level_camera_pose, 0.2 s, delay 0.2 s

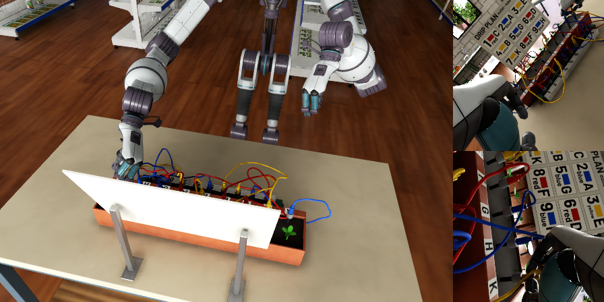R -308 732 679, -53 76 -37, 43 -13 -89, 0, tips 22 43 132, 28 69 135, 9 55 79. L 314 605 890, 15 99 -9, 52 0 85, 14, tips 24 -34 133, 26 -83 135, 9 -54 93. Base. Camera 861, 3 66 75, 100 -4 0
R423683420447576463543487411000t500500500i500500500m500500500 L579651473515599491552500585014t500500500i500500500m500500500 B500500500

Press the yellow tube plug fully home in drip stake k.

R422687419447576464543487411000t505514494i502486493 L578651472515598491552500585014
